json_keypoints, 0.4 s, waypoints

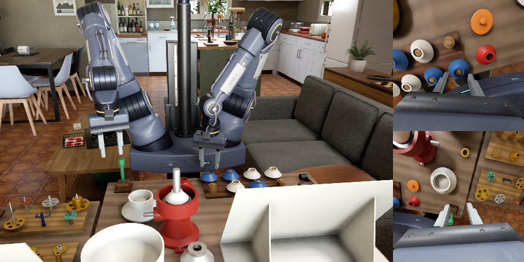R 362 -260 203, 0 0 -100, 27 -96 0, 40. L 237 63 77, 0 0 -100, -39 -92 0, 45. Base. Camera 1280 -121 614, -93 12 -36, 13 99 0
{"right": {"points": [362.6, -260.4, 322.9, 353.9, -231.2, 203.0, 370.2, -289.4, 202.8]}, "left": {"points": [237.4, 63.0, 196.9, 224.6, 33.4, 76.8, 249.9, 93.1, 76.9]}, "base": [0.0, 0.0, 0.000]}

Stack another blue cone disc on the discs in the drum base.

{"right": {"points": [362.4, -260.4, 322.9, 353.8, -231.1, 203.0, 370.1, -289.3, 202.9]}, "left": {"points": [238.2, 61.9, 174.9, 225.4, 32.3, 54.8, 250.6, 92.1, 54.9]}, "base": [0.2, 0.1, 0.000]}
